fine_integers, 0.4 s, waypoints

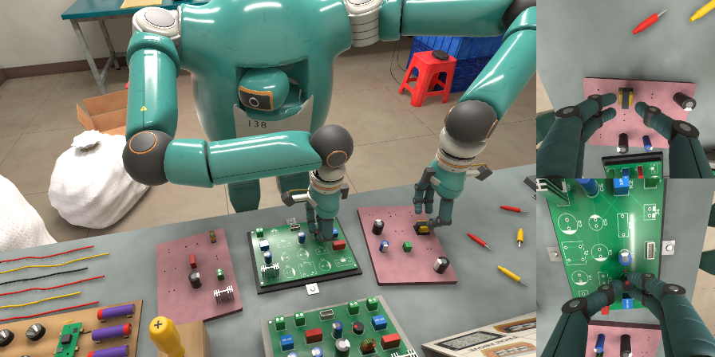R 399 41 44, -3 -1 -100, -100 0 3, 5, tips 0 -12 145, 12 10 146, -12 11 146. L 425 277 64, 0 0 -100, 98 -19 0, 25, tips 0 22 145, 12 -20 147, -12 -20 147. Base. Camera 808 -127 594, -73 11 -67, 19 98 -4
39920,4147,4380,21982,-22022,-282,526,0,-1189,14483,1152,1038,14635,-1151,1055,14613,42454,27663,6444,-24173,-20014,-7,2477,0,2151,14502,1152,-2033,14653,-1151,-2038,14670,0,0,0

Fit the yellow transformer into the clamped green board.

40116,4110,3980,21986,-22023,-289,0,0,328,13773,1151,-147,14135,-1152,-45,14149,42454,27663,5444,-24344,-19818,-4,3223,0,2551,14502,1152,-2433,14653,-1151,-2438,14670,-12,-19,-6
